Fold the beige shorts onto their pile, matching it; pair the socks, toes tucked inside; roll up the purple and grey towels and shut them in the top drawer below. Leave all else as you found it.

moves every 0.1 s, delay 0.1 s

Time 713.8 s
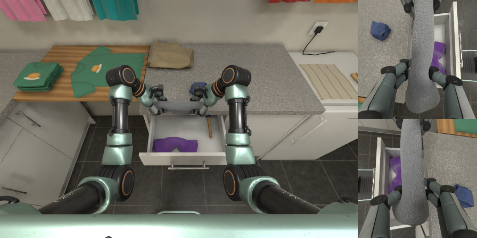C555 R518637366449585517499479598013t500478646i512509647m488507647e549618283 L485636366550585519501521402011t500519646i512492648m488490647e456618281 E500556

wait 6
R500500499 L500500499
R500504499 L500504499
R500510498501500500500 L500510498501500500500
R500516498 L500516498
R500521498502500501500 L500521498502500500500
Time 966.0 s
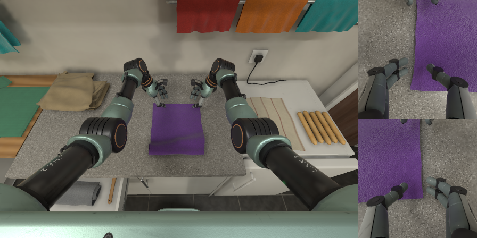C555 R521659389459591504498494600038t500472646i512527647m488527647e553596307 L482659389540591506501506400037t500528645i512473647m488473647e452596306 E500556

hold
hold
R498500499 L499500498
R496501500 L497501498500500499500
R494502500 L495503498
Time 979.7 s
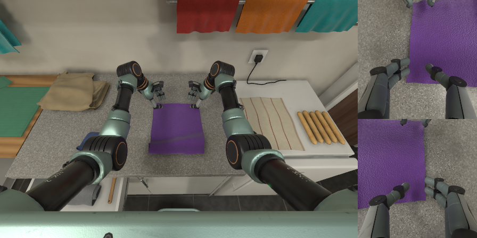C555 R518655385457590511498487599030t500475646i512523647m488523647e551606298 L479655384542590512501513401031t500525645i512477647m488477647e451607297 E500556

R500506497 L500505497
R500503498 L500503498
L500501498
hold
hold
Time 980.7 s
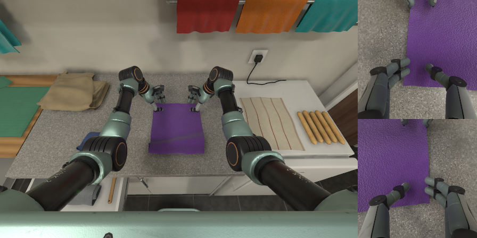C555 R518661384457590511498487599030t500475646i512523647m488523647e551607298 L479661384542590512501513401031t500525645i512477647m488477647e451607297 E500556

R500510498 L500509499
R500507499 L500506498
R500504499 L500504499
L500503499
Lt500500501
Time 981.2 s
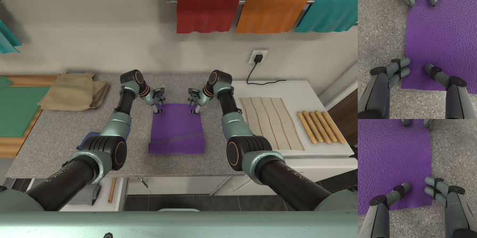C555 R518664385457590511498487599030t500476646i512523647m488523647e551606299 L479664385542590513501513401030t500524645i512477647m488477647e451606298 E500556

hold
hold
R500502499501500499500t500505500i500495500m500496500 Lt500497501i500505500m500504500
R500502499502500499500m500495500 L500501498502500500500t500495500i500506500m500505500
R500502498503500500500t500505500i500495500m500495500 L500502498503500500500t500495500i500506500m500505500
R500502498503500500500t500505500i500494500m500495500 L500502498504500500500t500495500i500506500m500505500
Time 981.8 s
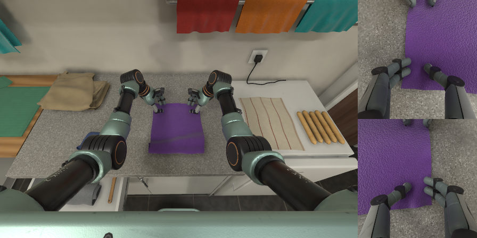C555 R518664385458590513498485599022t500480645i512519647m488520647e551607298 L479664385542590514501515401023t500520645i512481647m488480647e451608297 E500556

R500502498504500500500t500504500i500495500m500495500 L500501498504500500500t500495500i500506500m500505500
R500502498504500500500t500504500i500494500m500495500 L500501498504499500500i500506500m500506500
R500502498505500500500t500504501i500494500m500494500 L500502499505499500500t500496500i500506499m500506499
R500502498505500500500t500504501i500494500m500494500 L500501499506500500500t500496500i500506499m500506499
Rt500504501i500494500m500494500 Lt500496501i500506500m500506500
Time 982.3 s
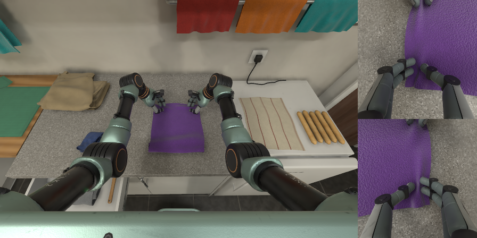C555 R518664385457588520498478597008t500488645i512511647m488514647e550611293 L479664385542588521502522402008t500513645i512490647m488486647e451612292 E500556

R500502499501500500500t500505500i500494499m500494499 L501501500t500497501i500505500m500505500
Rt500505500i500494499m500493499 Lt500496500i500505500m500505500
Rt500505500i500494500 Lt500495500i500506500m500506500
Rt500506499m500498499 Lt500495500m500506500
Rt500503499i500499500m500497499 Lt500499500i500505499m500507499
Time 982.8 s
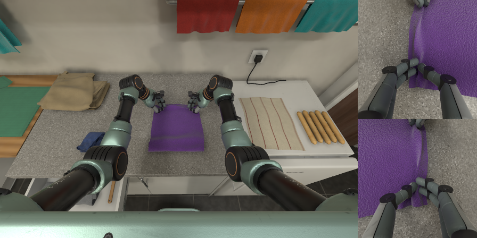C555 R518664385457588521498476597000t500492647i512504647m488510648e550611293 L479664385542588523502525403000t500509646i512495648m488491648e451612292 E500556

Rt500514493i500491495m500487495 Lt500493497i500507497m500507497
Rt500525485i500482490m500478490 Lt500481490i500517492m500517492
Rt500531479i500477486m500472486 Lt500470482i500524486m500525486
Ri500482489 L500502498t500470480i500524485m500527485
Rt500525482i500486491 Lt500475482i500518488
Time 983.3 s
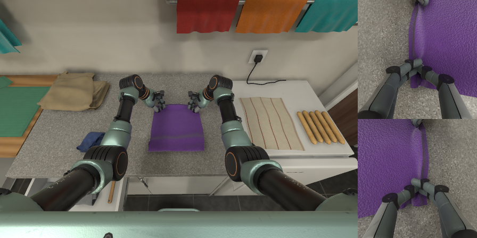C555 R518664385457588521498475597000t500499643i512495643m488509647e550611293 L479664385542588523502525403000t500500643i512505644m488495647e451612292 E500556

Lt500481486i500516490m500517490
Lt500484488m500513492
Rt500524483
Lt500483488m500514492
Lm500515492
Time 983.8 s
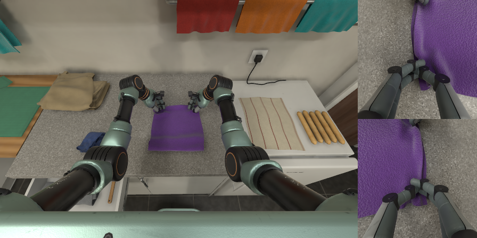C555 R518664385457588521498475597000t500500643i512495643m488509647e550612293 L479665385542588523501524403000t500494639i512508642m488505642e451612292 E500556

Lt500483490
R500501498 L500500499
R500499498 L500498499m500516491
R500497498 L500496499t500483488
R500495498 L500493499m500516490
R500492498501500500500 L501491498501500500500
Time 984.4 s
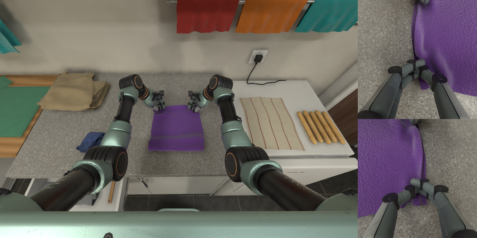C555 R518663384457588521498476597000t500500643i512495643m488508647e550612292 L479663385542588522501524403000t500493640i512507643m488505643e451612291 E500556

R500491498 L500491497502500500500
R500491497502500500500 L500492496502500500500t500483487
R500492496502500500500 L499492496502500500500
R500493496502500500500 L499493497
R500494498 L499494498501500500500
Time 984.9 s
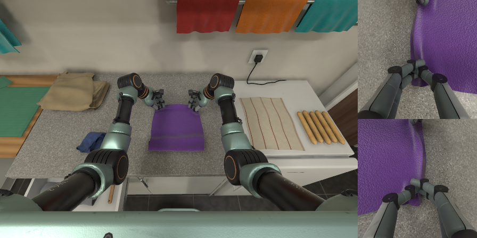C555 R518659383457587524498473596000t500500643i512495643m488508647e550613290 L479659384542587525501527404000t500492640i512507643m488505643e452614289 E500556

hold
R500498499
hold
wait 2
Lt500513505i500489504m500490503
hold
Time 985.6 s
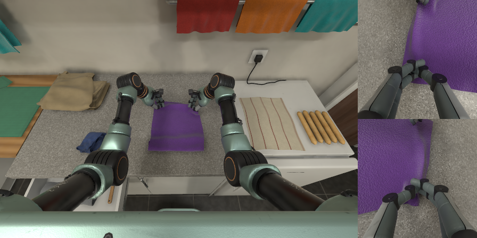C555 R518659383457587524498473596000t500500643i512495643m488508647e550613290 L479659384542587525501527404000t500494641i512506643m488504644e452614289 E500556

Li500490503m500491503
Lt500511504i500491503
hold
Lt500511505
Lt500511505i500490504m500491504
Lt500512505
hold
Lm500490504
Li500489504
Lt500513504
Li500488505m500488505
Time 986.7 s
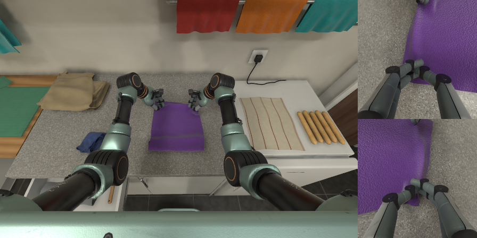C555 R518659383457587524498473596000t500500643i512495643m488508647e550613290 L479659384542587525501527404000t500497639i512505642m488505642e452614289 E500556

Lm500488505
Lt500511504i500488505m500488505
hold
Li500488505m500488505
Lt500510503i500488505m500489505
L500498499t500513504i500486506m500486506
Lt500523505i500476507m500476507
L500497500t500533505i500465507m500467507
L500496500t500534505i500466507m500462507
L500496501t500535506m500463509
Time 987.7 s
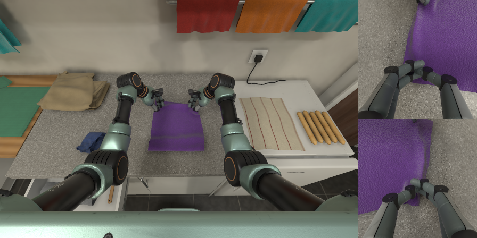C555 R518659383457587524498473596000t500500643i512495643m488508647e550613290 L479658384542587525501527404017t500520642i512486646m488484646e452613289 E500556

L500497501499500501500t500515502i500482502
L500498500498500501500t500505501i500492500m500495500
L501499500497500501500t500500501
L501500500497500500500t500498501i500500499m500501499
L501499500497500500500
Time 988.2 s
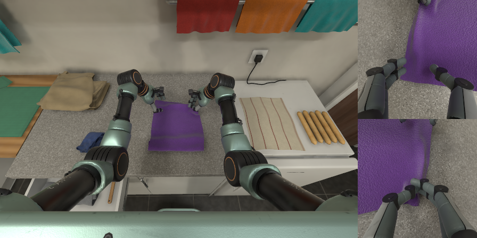C555 R518659383457587524498473596000t500500643i512495643m488508647e550613290 L479658385541589522501524403047t500534644i512470647m488469648e452611292 E500556

L500498500497500501500t500498501
L500498500497500501500m500501500
L501499499496499501500t500498501i500501500
L501499500497499501500m500501499
L501499500497500501500t500499500
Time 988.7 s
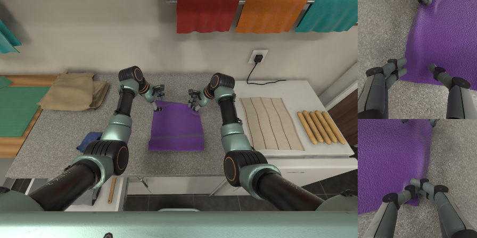C555 R518659383457587524498473596000t500500643i512495643m488508647e550613290 L479658385539590517502518402043t500531646i512471647m488471647e452608295 E500556

L500499500497500501500t500499500
L500499500497500500500t500499500
L500500499498500500500
hold
L500499499
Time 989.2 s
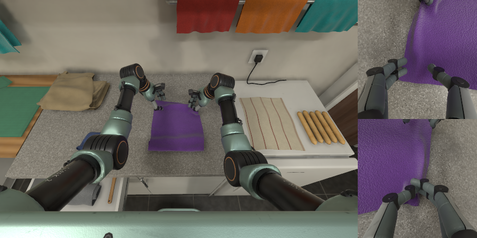C555 R518659383457587524498473596000t500500643i512495643m488508647e550613289 L479658386539591513502514401042t500530646i512471647m488471646e452606298 E500556

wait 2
L501501500
L501503501
L501506503
L501508503
L501510502
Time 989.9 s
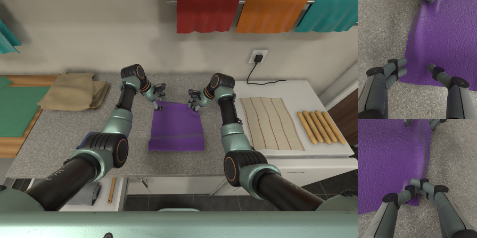C555 R518659383457587524498473596000t500500643i512495643m488508647e550613289 L480661387539591513502513401042t500530646i512471647m488471646e452604300 E500556

L500509500500500500500
L500507498
L500505498
hold
hold
